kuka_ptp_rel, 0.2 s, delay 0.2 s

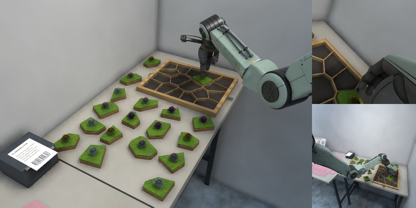R joints 37 31 72 -24 -75 42, 583 -471 74, 0 0 -100, 18 -98 0, 41, tips 20 26 149, 31 86 150, 8 86 150, -13 49 80. Torso joints 682. Base. Camera 286 568 671, 36 -72 -59, -89 -46 2

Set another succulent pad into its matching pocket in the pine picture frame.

PTP_REL {A1 -0.78, A2 -5.80, A3 9.57, A4 5.58, A5 -0.31, A6 -10.48}
GRIP(40.7)
